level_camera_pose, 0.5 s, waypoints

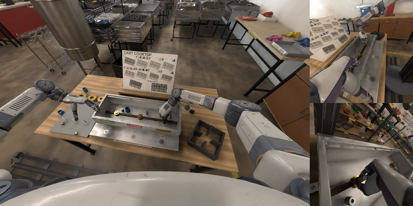R 73 666 375, 1 100 0, -83 1 -55, 3, tips 13 34 123, 16 59 125, 6 44 67, -10 41 59, -21 40 53. L -391 513 316, 24 87 -44, -88 0 -47, 96, tips 15 12 123, 21 -106 124, 4 -106 125, -13 -107 122, -28 -104 102. Base. Head 0 52. Camera 1525, 0 79 62, 100 0 0
R518666344501600500417501445003t500500500i500500500m500500500r500500500l500500500 L402628329524587456412500453096t500500500i500500500m500500500r500500500l500500500 B500500500 E500500

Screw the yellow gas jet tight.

R518666344500600500401500488010t500494500i500505501m500500501r500499501l500500501 L402628329523587456412500453096 B500501500
